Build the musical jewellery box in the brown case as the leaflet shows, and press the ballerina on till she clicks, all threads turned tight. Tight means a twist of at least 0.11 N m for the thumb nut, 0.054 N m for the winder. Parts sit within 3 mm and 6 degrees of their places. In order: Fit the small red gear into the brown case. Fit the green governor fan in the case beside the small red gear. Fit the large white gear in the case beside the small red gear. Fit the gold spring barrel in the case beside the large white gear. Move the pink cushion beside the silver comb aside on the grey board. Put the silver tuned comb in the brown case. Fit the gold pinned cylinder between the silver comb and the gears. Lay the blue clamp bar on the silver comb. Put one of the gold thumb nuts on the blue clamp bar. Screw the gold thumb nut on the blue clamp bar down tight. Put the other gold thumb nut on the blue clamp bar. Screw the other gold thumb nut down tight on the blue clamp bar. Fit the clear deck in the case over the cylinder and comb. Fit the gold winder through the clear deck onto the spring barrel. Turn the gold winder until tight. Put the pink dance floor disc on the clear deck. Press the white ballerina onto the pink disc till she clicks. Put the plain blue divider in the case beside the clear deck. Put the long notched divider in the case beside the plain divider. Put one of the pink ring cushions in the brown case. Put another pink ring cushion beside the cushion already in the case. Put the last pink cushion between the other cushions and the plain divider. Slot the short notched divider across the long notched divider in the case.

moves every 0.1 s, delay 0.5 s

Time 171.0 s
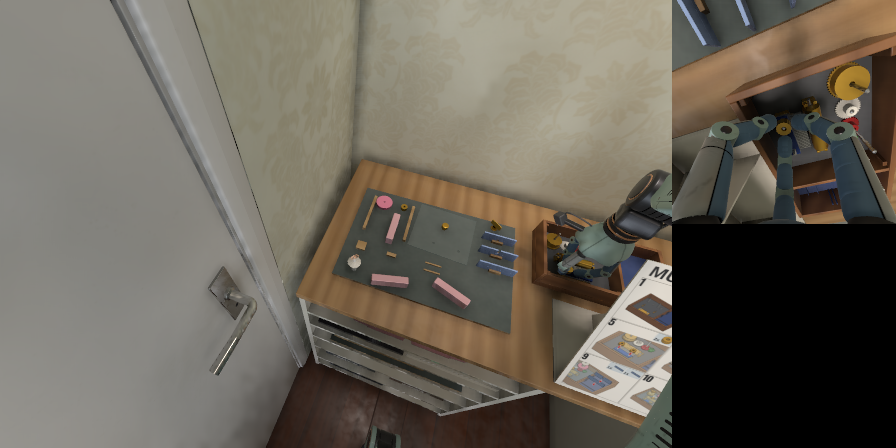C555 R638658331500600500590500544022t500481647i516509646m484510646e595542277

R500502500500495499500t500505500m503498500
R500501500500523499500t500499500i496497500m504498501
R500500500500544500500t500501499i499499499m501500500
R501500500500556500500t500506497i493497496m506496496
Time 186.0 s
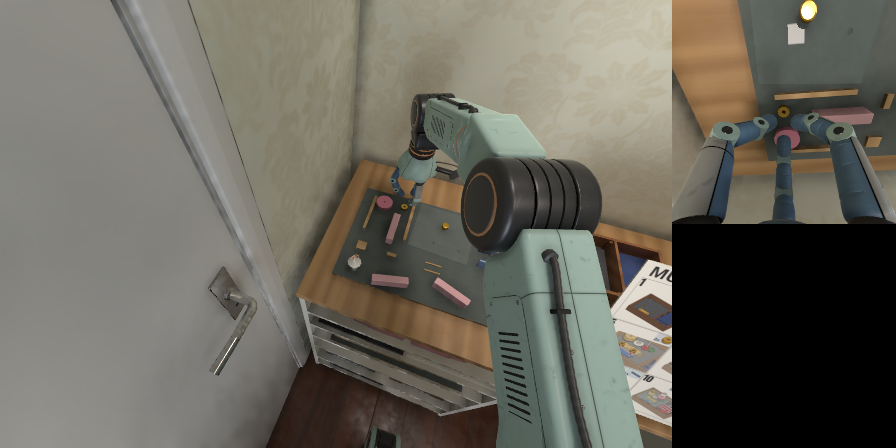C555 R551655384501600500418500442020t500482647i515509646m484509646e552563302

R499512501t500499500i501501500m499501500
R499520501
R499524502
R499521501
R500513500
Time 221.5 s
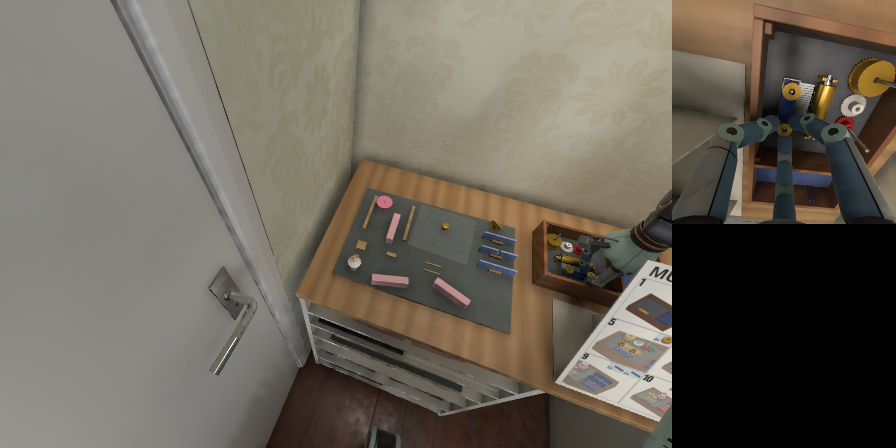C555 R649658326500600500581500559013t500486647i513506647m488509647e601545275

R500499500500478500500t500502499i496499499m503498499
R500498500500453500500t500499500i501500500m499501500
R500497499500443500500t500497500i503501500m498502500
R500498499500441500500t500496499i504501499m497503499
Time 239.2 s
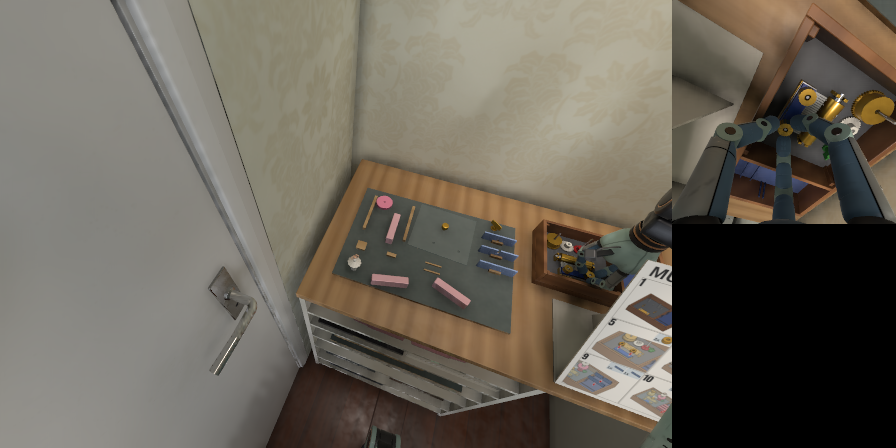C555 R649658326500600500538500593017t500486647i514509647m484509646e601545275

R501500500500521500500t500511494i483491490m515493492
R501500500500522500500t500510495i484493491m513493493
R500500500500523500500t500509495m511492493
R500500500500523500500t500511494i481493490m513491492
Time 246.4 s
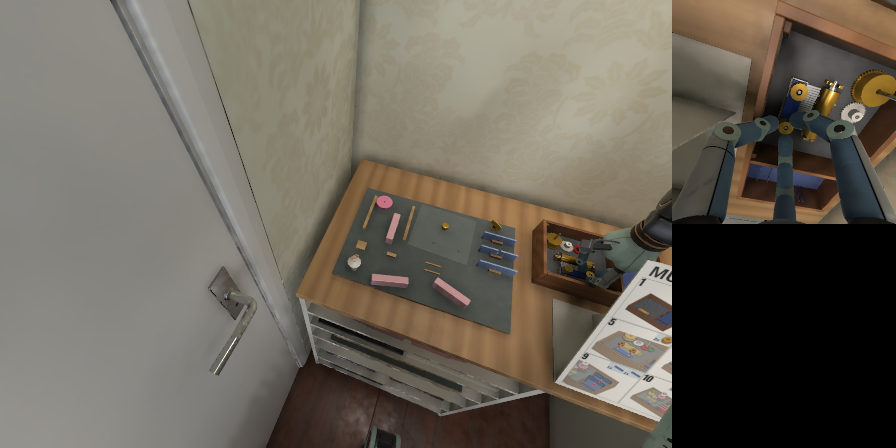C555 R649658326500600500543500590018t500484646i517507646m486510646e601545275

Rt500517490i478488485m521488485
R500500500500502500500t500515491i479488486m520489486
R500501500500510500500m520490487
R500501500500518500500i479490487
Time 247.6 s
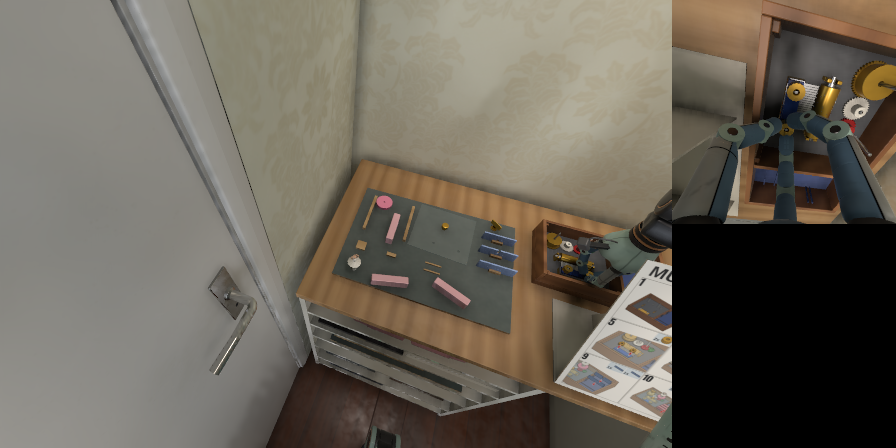C555 R649659326500600500567500574012t500489645i515503646m490510645e601545276

R501500500500523500500
R501500500500521500500i474502488m513481488
R501500500500513500500i473503488
hold
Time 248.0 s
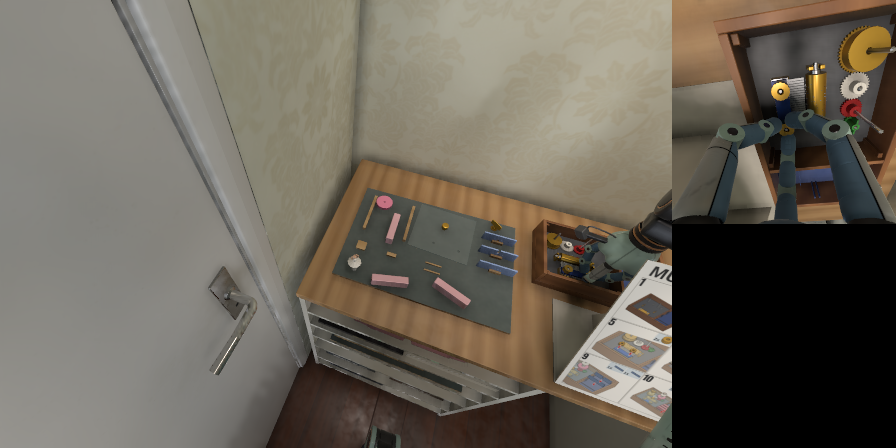C555 R649659326500600500588500547012t500489645i515501645m491511645e601545276

Ri472504488m514481488
R502500500
Rt501511495i478501491m513489492
Rt500504498i493500497m505497497
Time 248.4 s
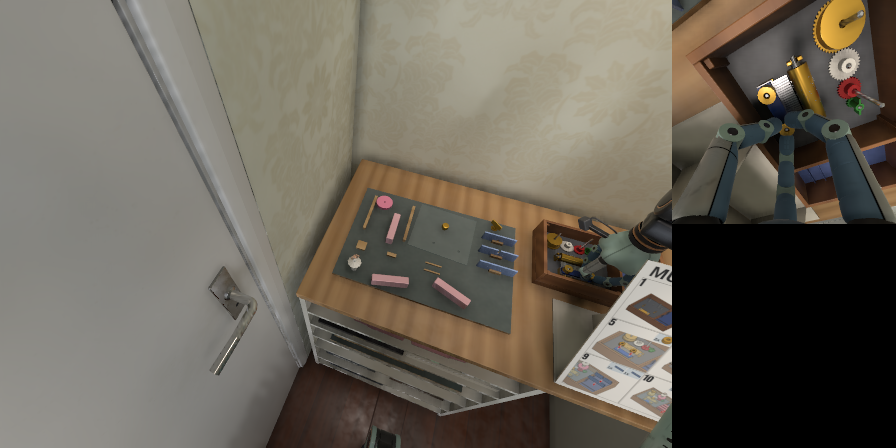C555 R649659326500600500598500519011t500489645i516501645m490509645e601545276

R502499499500497500500t500499500i502499500m501503500
R502498499500481500500t500497500i503500500m499503500
R501498500500464500500
R501497500500455499500t500499499i501501499
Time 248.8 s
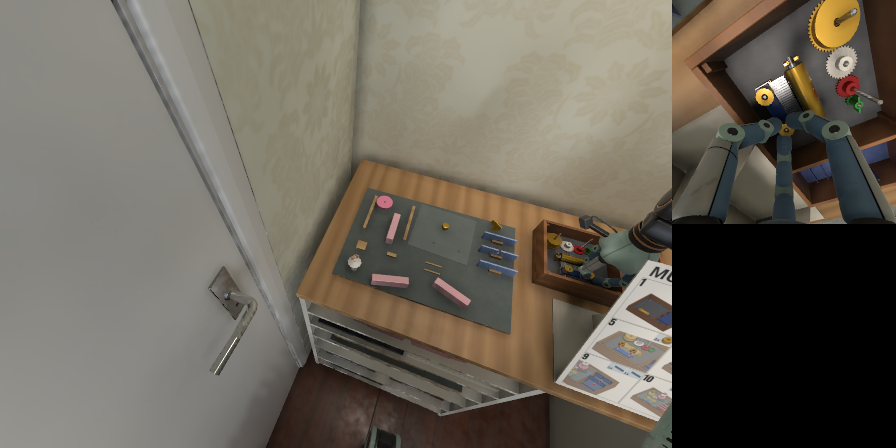C555 R649659326500600500599500517011t500489645i515503646m488507645e601545276

R500498500500453499500
R500500500499453500500
R500502500499457500500t500502501i494505501m501496501
R500503500500475500500i495505502
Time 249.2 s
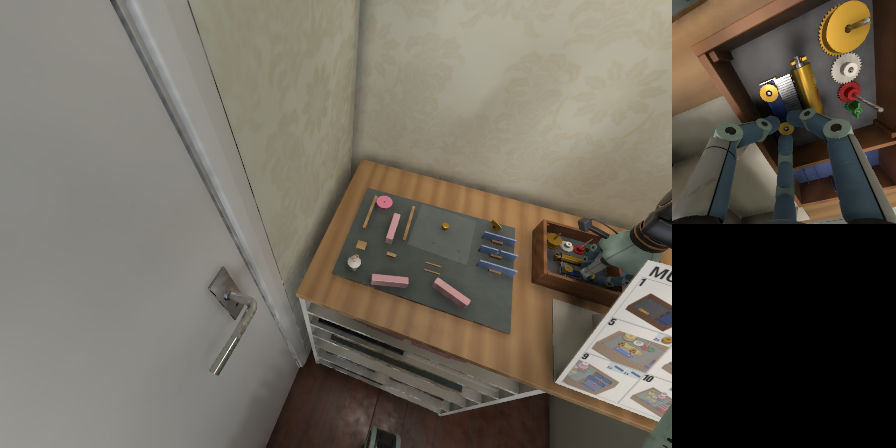C555 R649658326500600500594500535017t500485646i518502646m488510646e601545275

R500502500500494500500i495503501
Ri496500498m503497498
Rt500507496i488494493m512493493
R500501500t500513492i481490488m519489487
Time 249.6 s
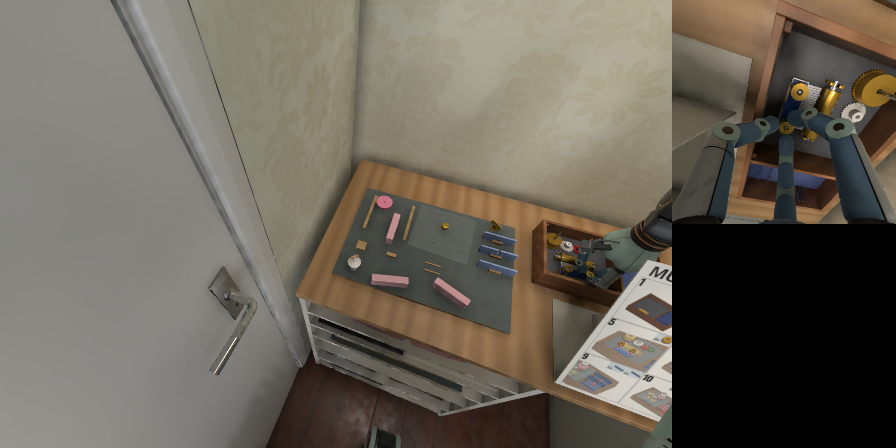C555 R649658326500600499550501587018t500485645i519503645m487511646e601544275

Rt500515491i479489487m521488486
R500500500500502500500m521489487
R500500500500509500500t500513493
R500501500500517500500
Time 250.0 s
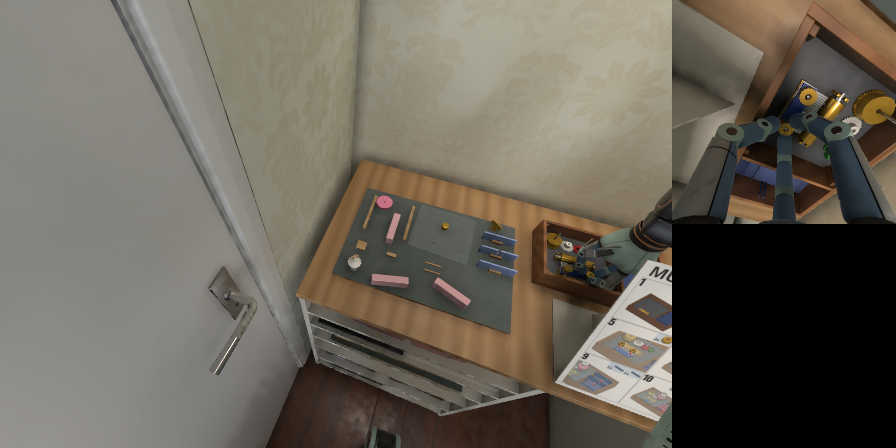C555 R649658326500600499538500592015t500486646i515507646m487508647e601545276

R500501500500520500500
R500500500500521500500
R500500500500521500500i478494488m519488487
R499500501500521500500m517487488
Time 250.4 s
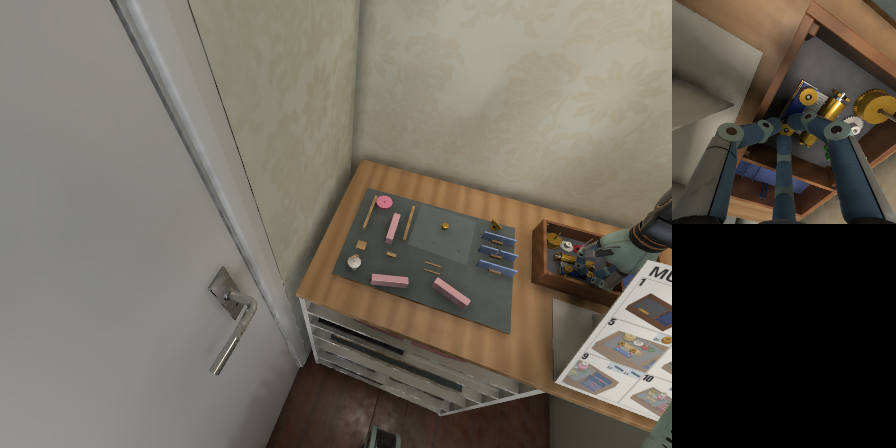C555 R649659326500600499543501590012t500488645i515505645m488508646e601545276

R499500501500521500500i476497488m516486488
R500500501500521500500
R500500501500521500500i476498488m515483488
R500500500500521500500
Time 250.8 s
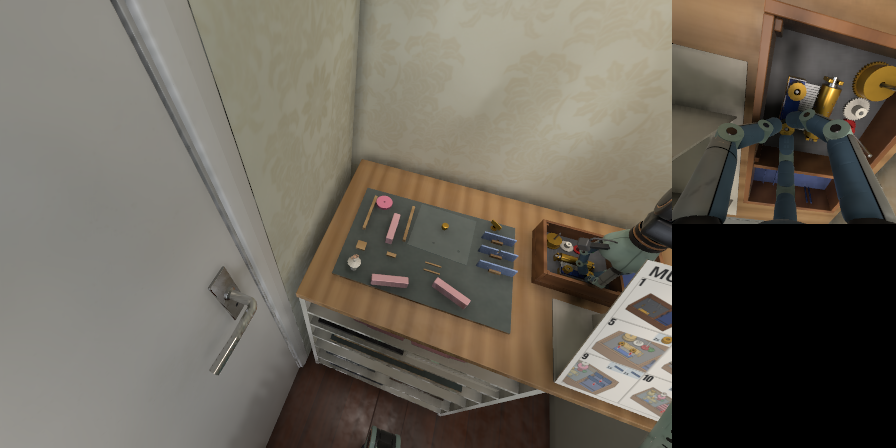C555 R649659326500600499566500575012t500488645i516502645m491510645e601545276

R501500500501521500500i477501489m513480488
R501500500501520500500
R501500500500513500500i476502489m512479488
hold
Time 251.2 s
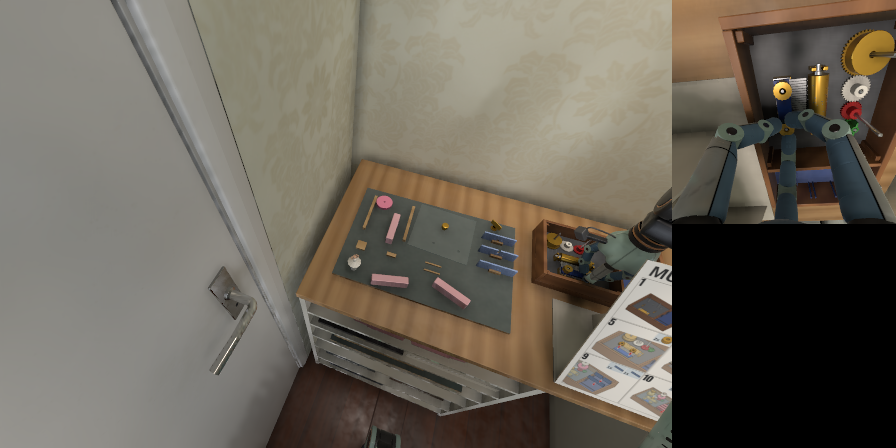C555 R649659326500600499586501551012t500488645i516500645m492512645e601545276

Ri475504489m513480488
hold
Rt500510495i480500491m513489491
Rt500503499i494500498m506498498
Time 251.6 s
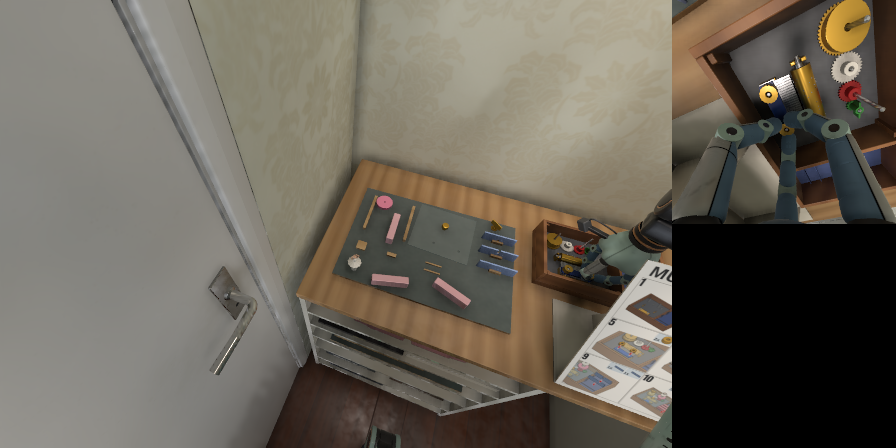C555 R649659326500600500597500524012t500489645i516499644m492511645e601545276

R502499500500497500500t500498500i501500500m501503500
R502498500500481500500t500497500i502502500m499505500
R501497501500465500500
R500497501500457500500
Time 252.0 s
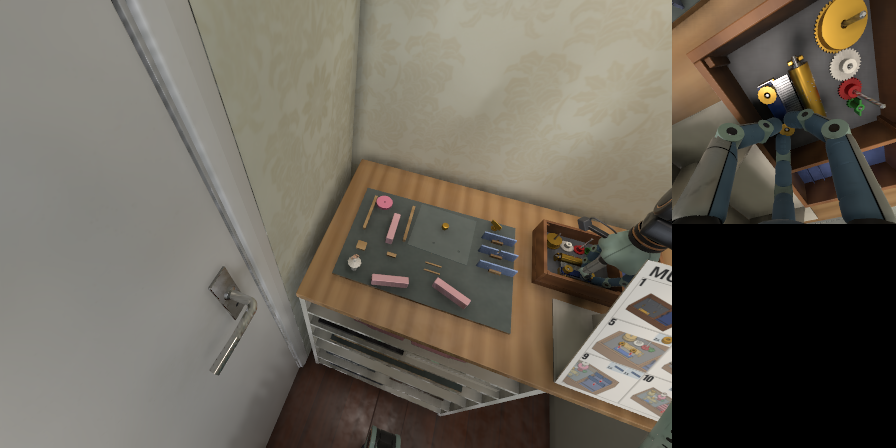C555 R649659326500600499597500522011t500489645i516500645m488505645e601545276

R500498500500456500500
R500501499500456500500t500499500i499501500m498500500
R500502500500459500500t500501502i495506502m501497501
R500503500500476500500
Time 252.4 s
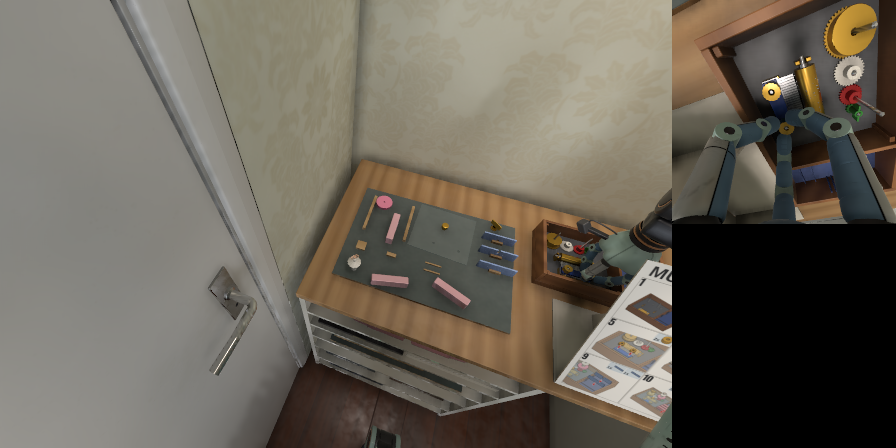C555 R649658326500600499592500540016t500485645i519500645m488508646e601545276

R500502500500494500500t500502501i498505501m502497501
Rt500505500i500503500m498500500
Rt500501499i497500499m502498499
Rt500507497i488495495m510494495
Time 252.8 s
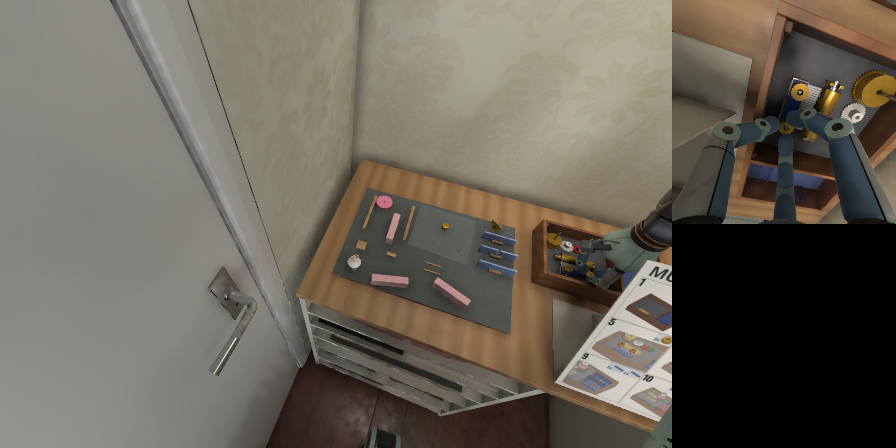C555 R649658326500600500549500587017t500485645i518502645m487510645e601544275

Rt500512493i481490490m519489489
R500501500500502500500t500511494i483491491m517491490
R500501500500509500500m516492491
R500501500500517500500
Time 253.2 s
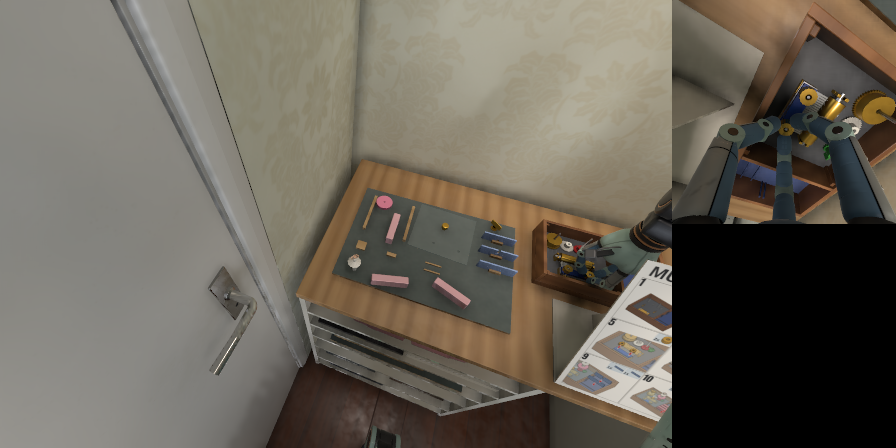C555 R649658326500600500538500593016t500487647i516508647m486509647e601545276

R500501500500521500500
R500501500500521500500t500512494i481493490m517489489
R500501500500521500500t500513493i478493488m518487488
R500501501500522500500t500515491i476493486m520486486
R500501501500522500500t500515492i475494487m519486487
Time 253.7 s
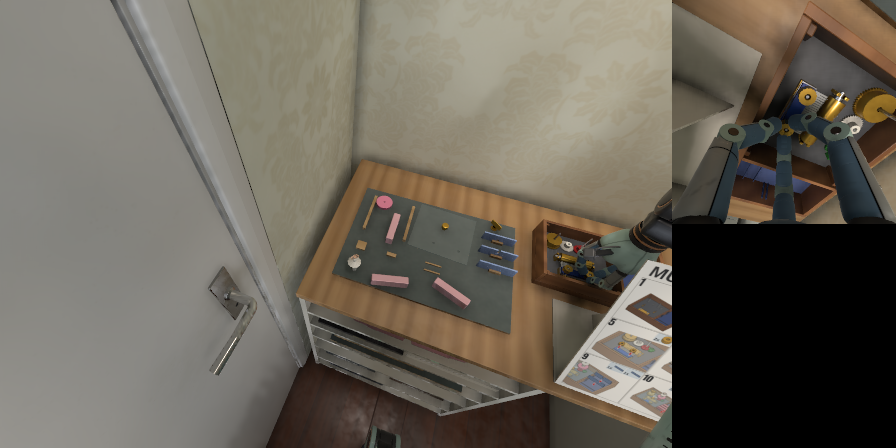C555 R649658326500600500543500590012t500488646i514506646m488508646e601545276

R500501501500521500500t500513493i477498489m516486488
R501501501500521500500t500514492i475498488m517483487
R501500501500521500500i474500488m516482487
R501500501500521500500i474501488m515481487
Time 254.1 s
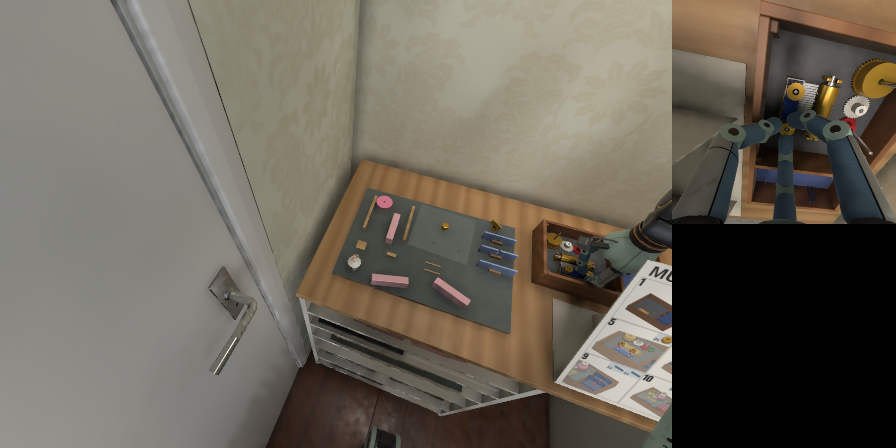C555 R649659326500600500571500570012t500489646i516503646m490509646e601545276

R501500501500520500500i474503488m515479487
R501500500500513500500i473504488m514478486
Ri473505488m513477486
Rt501515492i473506488m513476486
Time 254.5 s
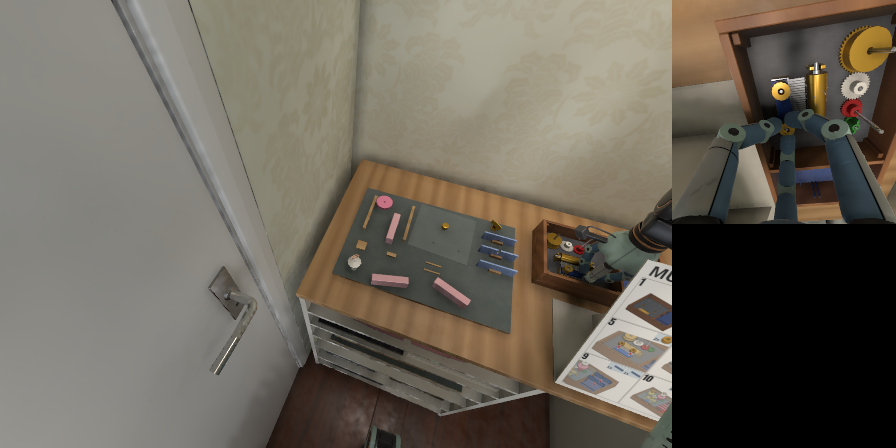C555 R649659326500600500588500548012t500489645i516500645m491511646e601545276

hold
R502500500t501511494i479503491m514484489
R503499500500495499500t500503499i493500498m507500497
R503498500500490500500t500498500i501500500m501503500
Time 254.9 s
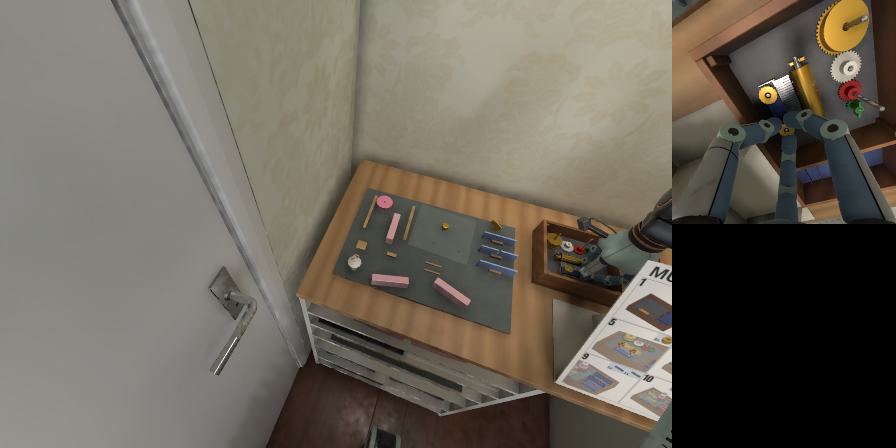C555 R649659326500600499597501523011t500489645i515499645m492512646e601545276

R503498500500492500500t500496500i502501500m499505500
Rt500496500i502502500m498505500
R501499501m499505500
Rm501506500
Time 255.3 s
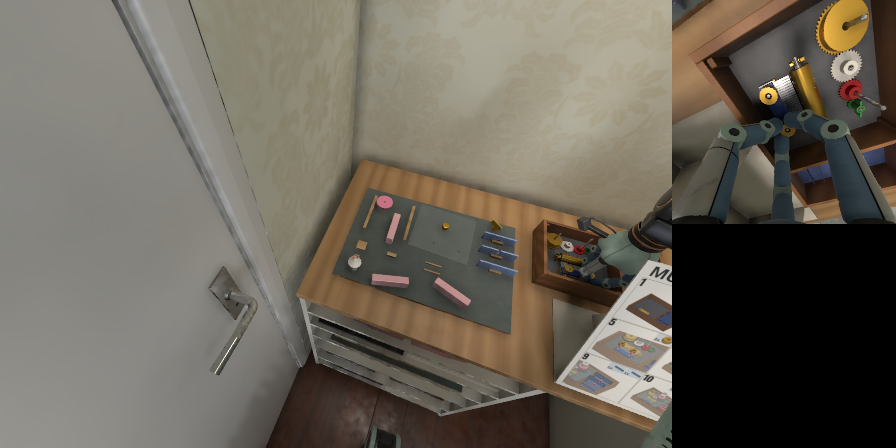C555 R649659326500600499597501523010t500490645i515500645m487504646e601545276

R500499500
R500494500
R499488500500499500500
R495484502501496500500t500498500i499503500m498498500
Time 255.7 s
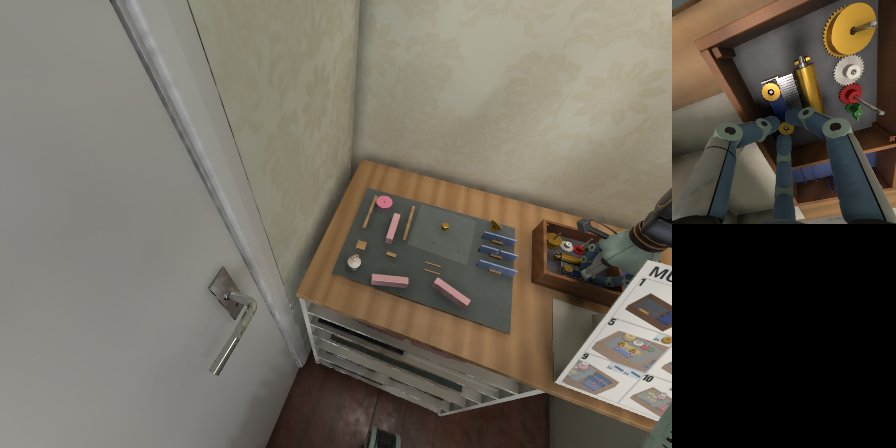C555 R649658326500600499595500532018t500485646i519501646m486509646e601545276

R488483506501492500500t500497500i499505500m497497500
R475487513500483500500i499506501m497497501
R463492520500473500500t500498501i500505501m497498501
R453496525501466499500
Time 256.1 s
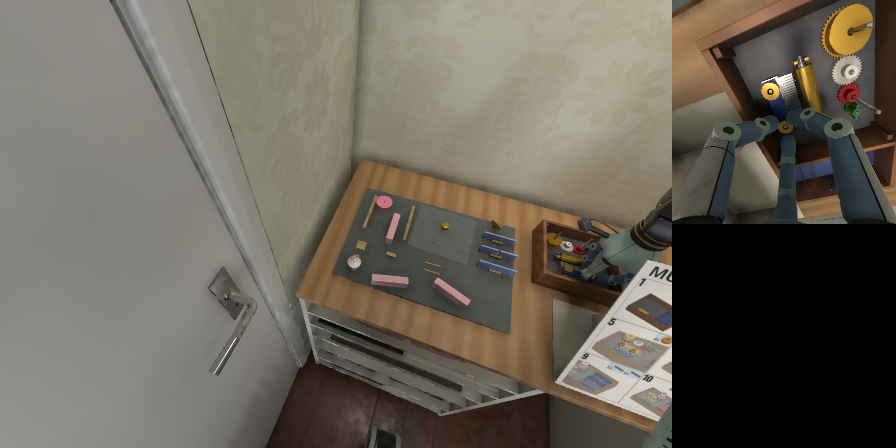C555 R649657326500600499595500532020t500484646i519502646m488514646e600544275

R449498527501463499500i500502500
R448499528501462500500t500499500
R447500528500462500500
R446500528501462499500
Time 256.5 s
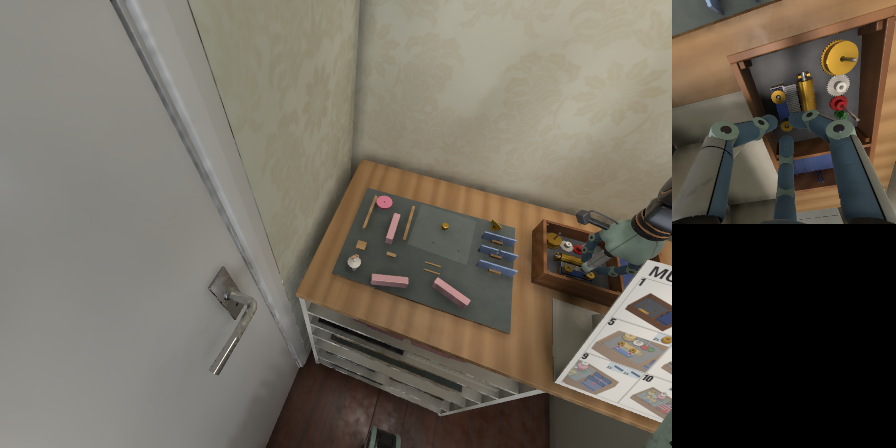C555 R641650331500600500587500550021t500482646i517507646m485511646e594539276

R448500528501463499500i500501500m499500500
R447500528501462499500
R448501528501462499500
R450502526500464499500
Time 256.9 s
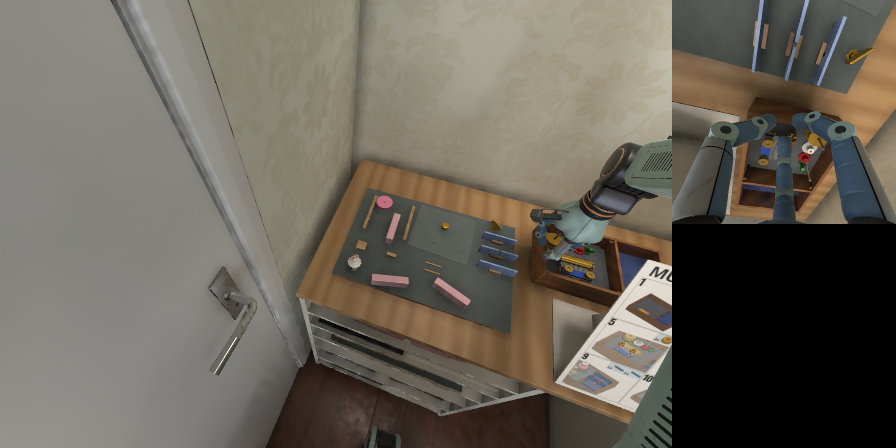C555 R620650342501600502547498588023t500481647i517509646m484510647e583537280

R455503524500468499500
R462504520501473499500
R472506514501479499500
R483507509501487499500
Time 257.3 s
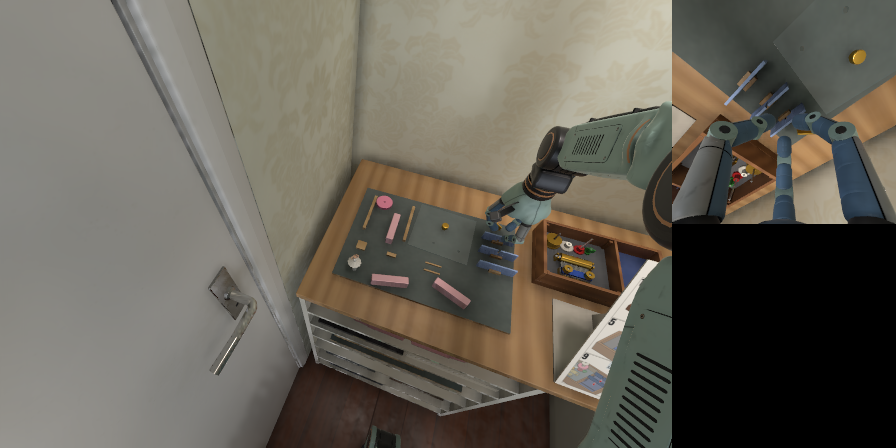C555 R600650353502600503499497600024t500480647i517510646m483510647e575537284

R491507505500494500500
R496505502
hold
hold
